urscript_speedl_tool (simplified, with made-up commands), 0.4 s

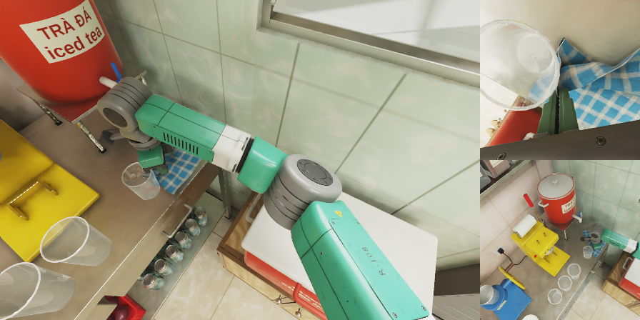R -206 492 309, 0 100 1, -29 -1 96, 2. Base. Camera 1325, 0 83 56, 100 0 0

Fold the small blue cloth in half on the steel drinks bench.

speedl(in_tool([-0.015, -0.019, 0.020, 0.00, 0.00, 0.25]), a=5)
rq_move(249)
set_base([0.000, 0.000, 0.000])
